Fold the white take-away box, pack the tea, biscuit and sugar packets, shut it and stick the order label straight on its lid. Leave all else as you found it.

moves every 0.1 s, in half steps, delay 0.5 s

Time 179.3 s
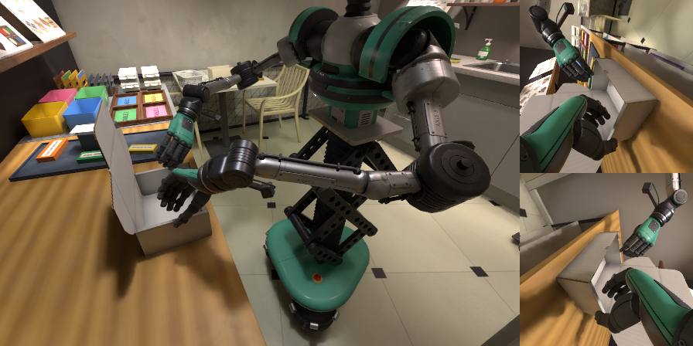C536 R436592400438573473538499407034t515523624i521572625m504572625r488572622l472574609e485560510 L458593345441576473540499408036t515478625i521424626m504428626r487428622l472426609e576560329

R524492595493550469500t500493500i500506500m500506500r500506500l501505500 L569524563517486474500t500506500i501494500m500494500r500494500l501495500
R522492595493550469500t500498500i500502500m500502500r500502500l500501500 L566528562515488474500t500502500i501495501m500499500r500498500l501498500
R520492596493548469500t500493500i500506500m500506500r500506500l500506500 L564522560515488476500t500506500i500492500m500494500r500494500l501497500
R521492598493548469500t500498500i500502500m500502500r500502500l500502500 L566520562517486476500t500502500i500498500m500498500r500498500l500498500
R523492597493550469500t500493500i500506500m500506500r500506500l501504500 L566520562517486476500t500506500i500495500m500493500r500494500l500496500
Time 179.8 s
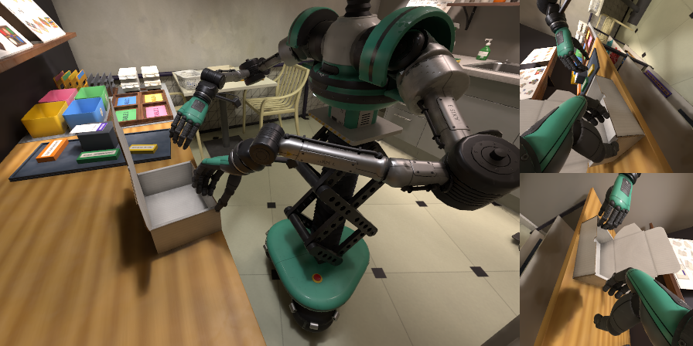C536 R443589424452587491496487401047t515516624i521578625m504578625r488579622l472581609e492560529 L476597362460589479551503414047t515485625i520422625m504422626r487421622l472419609e585555326

R523492599493550469500t500498500i500502500m500502500r500502500l500502500 L566520562515486474500t500502500i500499500m500498500r500498500
R523492599493550469500t500493500i500506500m500507500r500506500l500504499 L566520562515486474500t500507500i500495500m500494500r500494500l500494499
R520492592494546471500m500505500r500505500l500504499 L562518558516488478500i500496500
R512494559496530480500t500496500i500504500 L540512534509492486500
Rl500502499 L515504513
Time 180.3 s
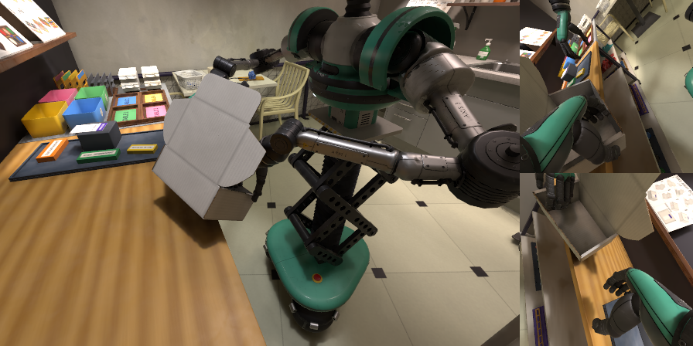C536 R450587450476597499451487413058t515510624i521583625m504584625r488584622l472586609e503553548 L495603378483598490562503422059t515490625i521415625m504416626r487416622l473414609e591553326

hold
hold
hold
R500500502
hold
